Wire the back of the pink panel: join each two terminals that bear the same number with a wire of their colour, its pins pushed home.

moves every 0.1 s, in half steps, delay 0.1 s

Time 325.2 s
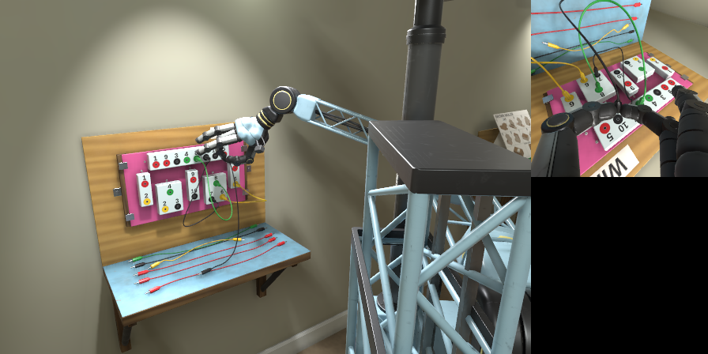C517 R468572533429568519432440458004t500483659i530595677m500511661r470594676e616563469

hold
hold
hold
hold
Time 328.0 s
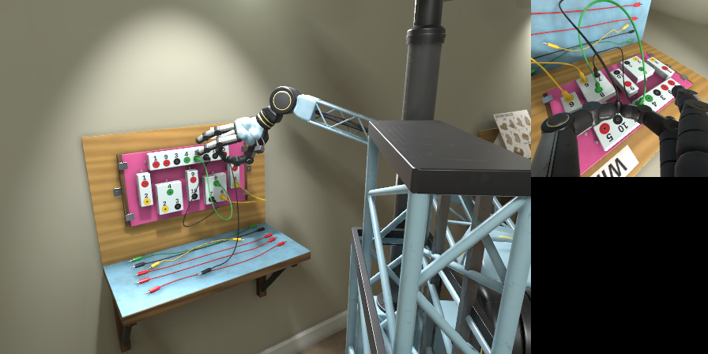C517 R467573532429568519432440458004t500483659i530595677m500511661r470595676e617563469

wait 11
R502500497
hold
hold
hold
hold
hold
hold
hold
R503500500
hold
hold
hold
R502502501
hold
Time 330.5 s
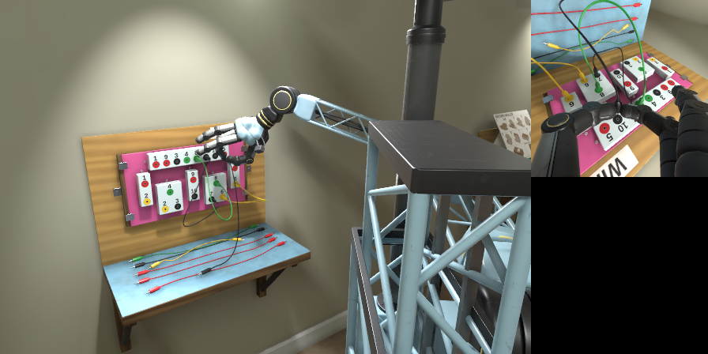C517 R468572532429568519432440458004t500483659i530595677m500511661r470595676e617563469

hold
hold
hold
R501500498
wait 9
R500500503
R497498508
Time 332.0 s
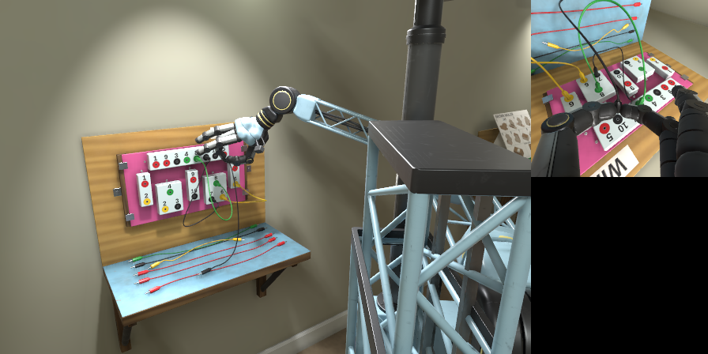C517 R467573533429568519432440458004t500483659i530595677m500511661r470595676e616563469

R493498512500498500500
R492498514
R492498517500498500500
R494498518
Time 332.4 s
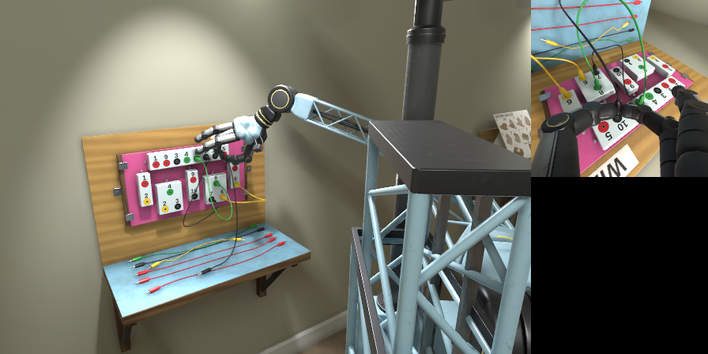C517 R466572535429568518432440457004t500483659i530595677m500511661r470595676e614563470

R493498515e461508508
R493498512500498500500e462508507
R493502510
R496504509
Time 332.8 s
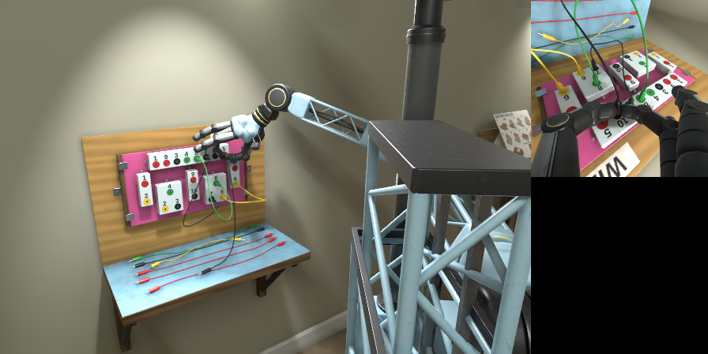C517 R464571538429568517433440456004t500483659i530595677m500511661r470595676e609564471

R496504505
hold
hold
hold
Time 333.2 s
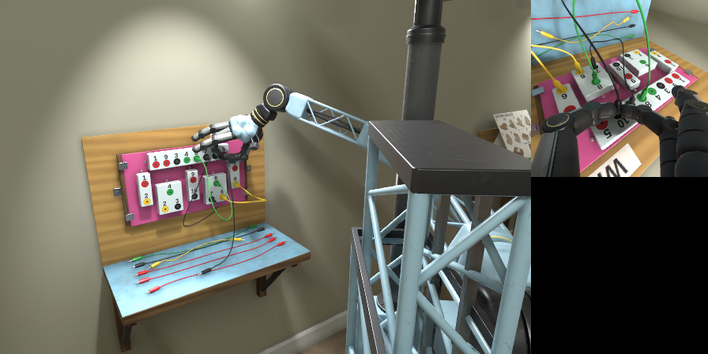C517 R463572540429568517433440456004t500483659i530595677m500511661r470595676e608564471

R502502501
R498502503
R496502505
R496502505
R499502504
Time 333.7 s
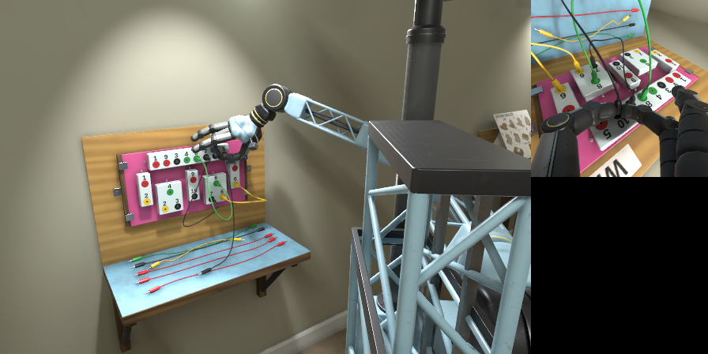C517 R462572540429568517433440456004t500483659i530595677m500511661r470595676e607564471

R498504503
R498502503
hold
R500500503
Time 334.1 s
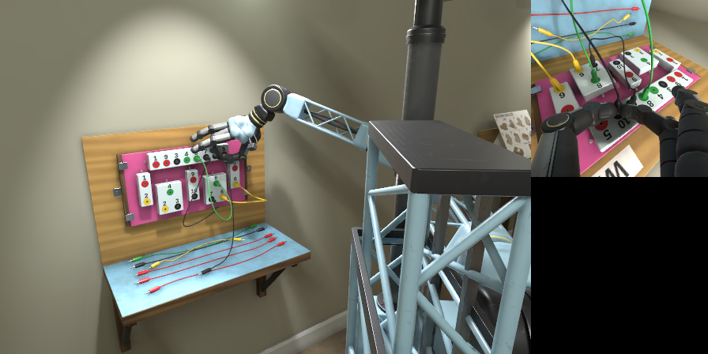C517 R461573541429568517433440456004t500483659i530595677m500511661r470595676e605564471

R500500503
R499500504m500485491
Rt500510494m500483489
R499500504t500512493m500481487
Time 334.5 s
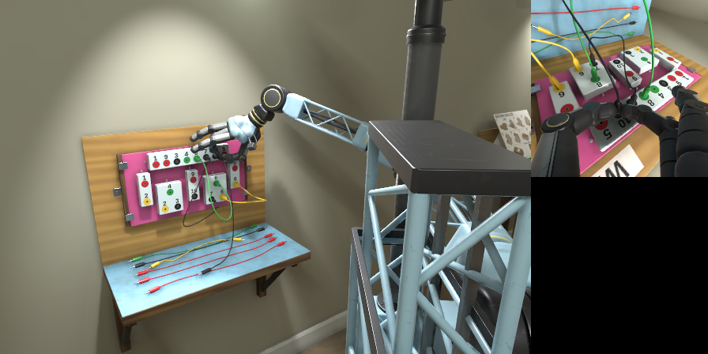C517 R461573542429568517433440456004t500483659i530595677m500511661r470595676e605564471

Rt500513492m500479486
R498500503t500515491m500477484
R499500504t500516490m500475482
hold
